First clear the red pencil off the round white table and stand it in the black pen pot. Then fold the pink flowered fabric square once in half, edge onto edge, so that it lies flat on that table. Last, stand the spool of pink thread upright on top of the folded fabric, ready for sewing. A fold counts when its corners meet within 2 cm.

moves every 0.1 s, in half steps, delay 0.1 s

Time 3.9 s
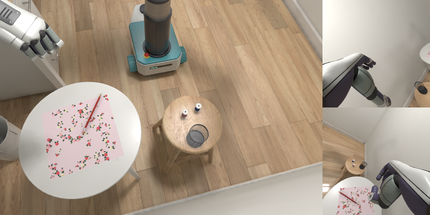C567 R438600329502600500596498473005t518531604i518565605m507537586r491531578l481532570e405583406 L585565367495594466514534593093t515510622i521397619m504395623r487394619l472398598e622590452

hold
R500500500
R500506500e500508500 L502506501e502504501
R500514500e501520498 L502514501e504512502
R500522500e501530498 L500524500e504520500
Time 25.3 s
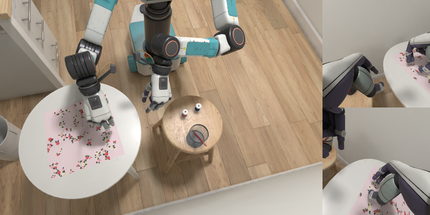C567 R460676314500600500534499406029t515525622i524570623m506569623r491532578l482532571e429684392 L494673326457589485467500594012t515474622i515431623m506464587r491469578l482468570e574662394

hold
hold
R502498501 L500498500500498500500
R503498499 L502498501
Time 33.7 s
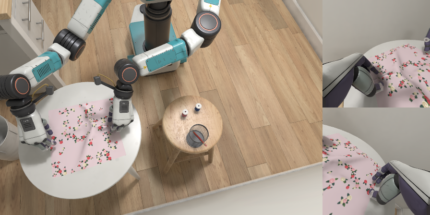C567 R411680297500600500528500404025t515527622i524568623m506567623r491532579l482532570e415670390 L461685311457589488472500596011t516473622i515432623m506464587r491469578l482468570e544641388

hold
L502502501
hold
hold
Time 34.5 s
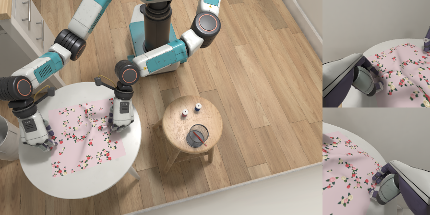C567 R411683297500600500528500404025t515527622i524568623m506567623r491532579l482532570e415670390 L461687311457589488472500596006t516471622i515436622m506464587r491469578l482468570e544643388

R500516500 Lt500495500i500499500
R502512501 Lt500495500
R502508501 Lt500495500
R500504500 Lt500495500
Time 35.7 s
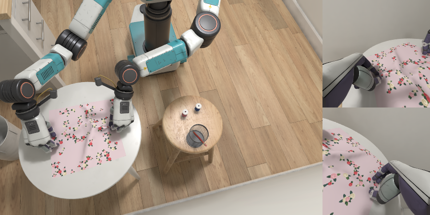C567 R411687297500600500528500404025t515528622i524568623m507568623r491532579l482532570e415672391 L461687311457589488472500596000t517455620i516442621m506463586r491469576l482468569e544643388

Rm499500500 Lt500488495i502510497m500502496r500501496l502501496
Lt500486495i502512497m501502496r500501496l501501496
Lt500485494i502513496m501502496r500501496
Lt500485494i502514496m501502496r500501496l501500496
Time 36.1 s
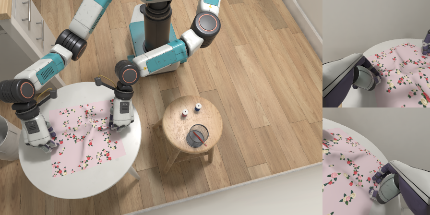C567 R411687297500600500528500404025t515528622i524568623m506568623r491532579l482532570e415672391 L461687311457589488472500596000t517454620i517441622m506464584r492470572l483470564e544643388

Lt500483493i502516495r500501496l501500496
Lm500502496r500501496
Rt501499500 Lt501482492i503517494r500501496l500500497
Lt501481491i503518494r500500496
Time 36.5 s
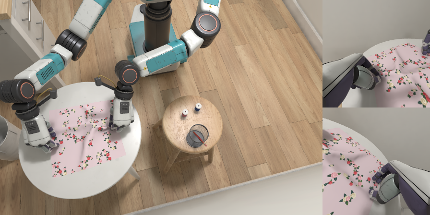C567 R411687297500600500528500404025t515527622i524568623m506568623r491532579l482532570e415672391 L461687311456589488472500596000t517454621i516441622m506463583r492471568l483470559e544643388

Lt501480491i503519493m500502496r500500496l500499498
Rt500498501 L500498500i503520493
R503504499 L503500499t501480490i504521493r500500497
R502504501t500503500m500499500r500499499 Lt501480489i504522492m501501496
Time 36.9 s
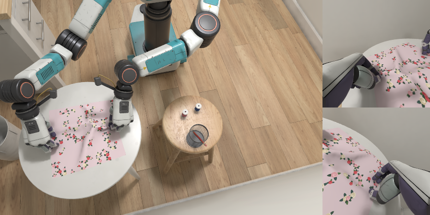C567 R411687297500600500528500404025t515528622i524568623m506568623r491532579l482532570e415672392 L461687312457589488472500596000t517453621i516440622m506463582r492471565l483469557e544643388

Rt500499500m501500500r500500499 Lt502479489i504523492
Lt499478488i498523491m501501496
Lt500478488m500501496
L497498501t502477488i504524491m500501496
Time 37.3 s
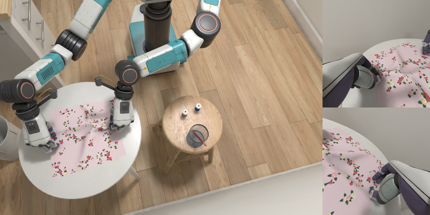C567 R411687297500600500528500404025t515528622i524568623m507568623r491532578l482532570e415672391 L462687311457589488472500596000t517453621i516441622m506464579r492472564l483469556e544643388

Lt502476487i504525490
Lm501501496
Rm499500500 Lt502475486i505526489m501501496
Li504527489m501501496
Rt500498501 Lt502474485
Li505528488
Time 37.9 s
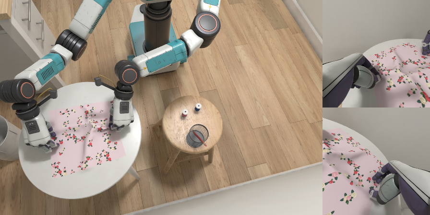C567 R411687297500600500528500404024t515528621i524568623m506568622r491532578l482532570e415672392 L461687311457589488472500596000t518452621i516441622m506464576r492472564l483469556e544643388

Lt502474484i505529488m500501497
Lt502473484i505529487
Lt502473483i505530487
Lt502472483m500501497
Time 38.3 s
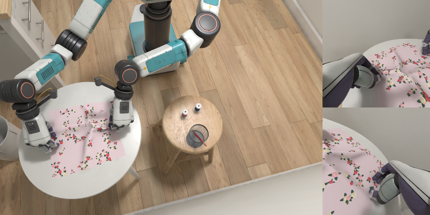C567 R411687297500600500528500404024t515528622i524568623m506568623r491532578l482532570e415672392 L461687311457589488472500596000t518452621i516441622m506465574r492472564l483469556e544643388

Lt501471482i506532486
Rt500497501 Lm501501498
Lt501471482m501501498
hold
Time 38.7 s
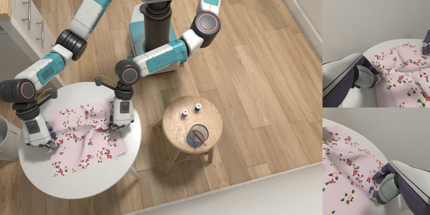C567 R411687297500600500528500404025t514528622i524568623m506568623r491532578l482532570e415672391 L462687311457589488472500596000t519452621i516441622m507465573r492472564l483469556e544643388

L497500501m500501498
Rt501498501
hold
Lm500501498
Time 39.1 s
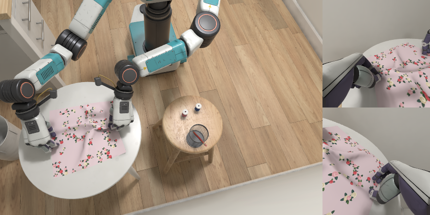C567 R411687297500600500528500404024t515528622i524568623m506568623r491532578l482532570e415672392 L461687312457589488473500596000t519451621i516441622m507466572r492472564l483469556e544643388

hold
Rt500497501
R503504499t500496501
hold
R502504501
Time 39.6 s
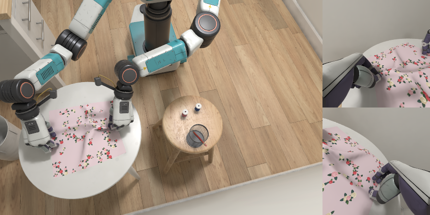C567 R411687297500600500528500404025t515528622i524568623m506568623r491532578l482532570e415672391 L461687312457589488472500596000t520451621i516441622m506466572r492472564l483469556e544643388

Rt500497501
hold
Lm501501498
hold
hold
Rt499497501 Lt500471482
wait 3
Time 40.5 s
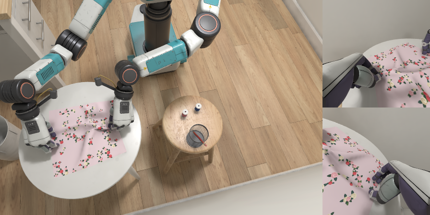C567 R411687297500600500528500404025t515527622i524568623m506568623r491532578l482532570e415672391 L461687311456589488472500596000t521451621i516442622m507466572r492472564l483469556e544643388

L500498500
Li506531485
R502506501
R502506501
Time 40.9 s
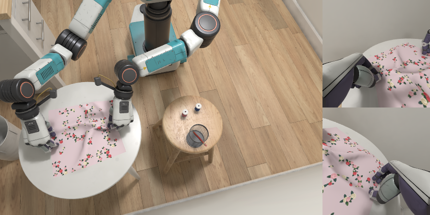C567 R410687297500600500528500404025t515527622i524568623m506568623r491532578l482532570e415672392 L461687312456589488473500596000t521451621i516442622m507466572r492472564l483469556e544643388

Rt500497500
hold
Rt501498500
Rt501499500
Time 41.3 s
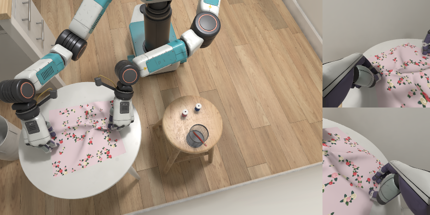C567 R411687297500600500528500404027t514526622i524568623m506568623r491532578l482532570e415672391 L462687311457589488472500596000t521450621i516442622m507466572r492472564l483469556e544643388

hold
hold
Rt502500500
hold
Rt502501501
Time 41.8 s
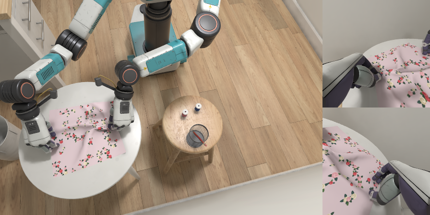C567 R411687297500600500528500404027t514526622i524568623m506568623r491532578l482532570e415672391 L462687311457589488472500596000t522450621i516442621m507466572r492472564l483469556e544643388

R499504502
Rt502502501
hold
Rt502501500
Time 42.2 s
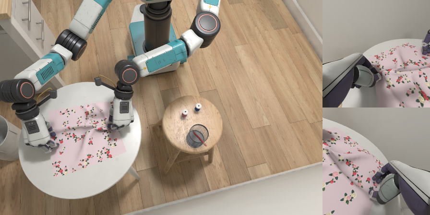C567 R411687297500600500528500404026t515527622i524568623m506568623r491532578l482532570e415672392 L461687311457589488472500596000t522450621i516442621m507466572r492472564l483469556e544643388

hold
Rt501503500i500499500m500498500
R503504499t500505499i499500500m500499500
R502502496t501513496i499496499m500495498r500499497l501499498
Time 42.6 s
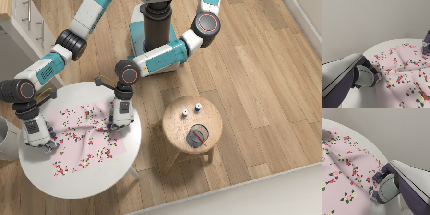C567 R411687297500600500528500404025t515528622i524568623m506567623r491532578l482532570e415672391 L462687311457589488472500596000t522450621i516442621m507466572r492472564l483469556e544643388

R502502495t502523491i499490498m500490496r500499496l501499496 L500500500
R500502496t502521491m500490496r500499496l502499496 L499498502
R499500497t503522489i499487496m500488495r500499496l502499496 L500498500
R499498497t502513494i499490497m500491497r500499496l501500496
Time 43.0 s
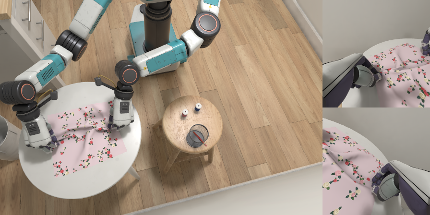C567 R411687296500600500528500404000t517547615i523559621m506559619r491531575l483531566e416672391 L461687312457589488472500596000t522450620i516442621m507466572r492472564l483469556e544643388

R502498496r500499496l501499496
R504498495t501510495i499491498m499493498r500499496l501499496
R504498495t502512494i498489497m499492497r500499496l501500496
R502498496m499492497r500499496
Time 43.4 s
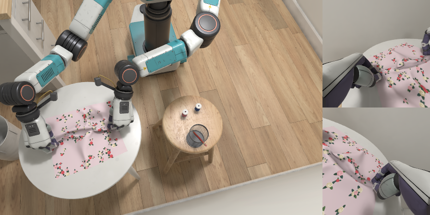C567 R411687295500600500528500404000t517551615i523558621m506555619r491530571l484530562e416671390 L461687311457589488472500596000t522450620i516442621m507466572r492472564l483469556e544643388

R501498498t502513493i498488496m500492497r500499496l500500498
Rt502514492i498487496m500492496r500500496l500500498
R500498500m500492496r500500496
Rt502515492m499491496r500500496
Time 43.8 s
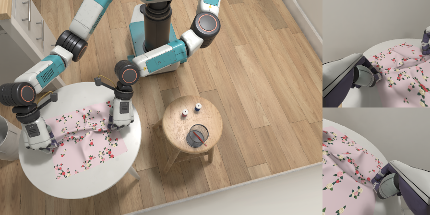C567 R412687294500600500528500404000t517551615i523557622m506553619r492529568l483530558e417671390 L461687311457589488472500596000t522450620i516442621m507466572r492472564l483469556e544643388

Rt502517492i498486495m499490496r500500496
Rt502517491
Rt502518490i498485495m499489495
Rt502518489i497484494m499488494
Rt502519489
